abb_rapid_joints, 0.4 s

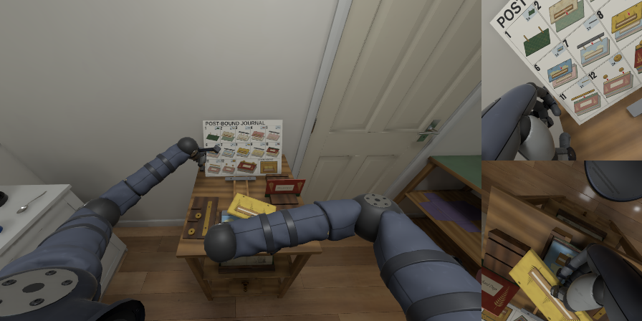R joints 78 -6 -103 109 46 -104 -73, 418 87 140, 95 4 -31, -30 -19 -94, 0, tips 18 40 124, 21 55 125, 3 50 125, -12 46 121, -28 49 109. L joints 42 48 -35 89 32 -73 44, 638 387 116, 5 2 -100, -94 -35 -5, 16, tips 17 -25 107, 17 -68 108, 6 -43 74, -10 -40 66, -21 -39 60. Torso joints 758. Base. Camera 132 28 631, 74 25 -63, 32 -95 0
T_ROB_R: MoveAbsJ [78.2,-6.4,-102.9,109.1,45.5,-104.0,-72.8], vmax, fine, tool0;
T_ROB_R: g_MoveTo 0.0;
T_ROB_R: Set_thumb [17.5,40.3,124.0];
T_ROB_R: Set_index [21.1,55.2,125.5];
T_ROB_R: Set_middle [2.6,50.2,125.2];
T_ROB_R: Set_ring [-12.0,46.2,120.7];
T_ROB_R: Set_little [-27.9,49.2,109.3];
T_ROB_L: MoveAbsJ [42.0,47.8,-35.3,88.8,31.8,-72.8,43.8], vmax, fine, tool0;
T_ROB_L: g_MoveTo 15.9;
T_ROB_L: Set_thumb [17.2,-25.0,106.8];
T_ROB_L: Set_index [17.1,-68.4,108.2];
T_ROB_L: Set_middle [6.4,-43.4,74.2];
T_ROB_L: Set_ring [-10.1,-40.0,65.8];
T_ROB_L: Set_little [-21.1,-39.2,59.5];
Set_torso [758.2];
Set_base [0.0,0.0,0.0];

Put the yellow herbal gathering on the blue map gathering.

T_ROB_R: MoveAbsJ [69.0,-2.4,-109.4,116.0,22.3,-101.3,-83.4], vmax, fine, tool0;
T_ROB_R: Set_thumb [12.5,77.3,102.1];
T_ROB_R: Set_index [19.0,31.4,113.4];
T_ROB_R: Set_middle [5.0,39.0,118.6];
T_ROB_R: Set_ring [-11.0,42.2,118.7];
T_ROB_R: Set_little [-27.8,49.2,109.3];
T_ROB_L: MoveAbsJ [41.9,47.8,-35.3,88.7,31.9,-72.6,43.8], vmax, fine, tool0;
T_ROB_L: g_MoveTo 16.2;
T_ROB_L: Set_thumb [17.7,-25.5,106.9];
T_ROB_L: Set_middle [6.5,-43.3,73.7];
T_ROB_L: Set_ring [-10.2,-39.9,65.8];
T_ROB_L: Set_little [-20.9,-39.5,60.1];
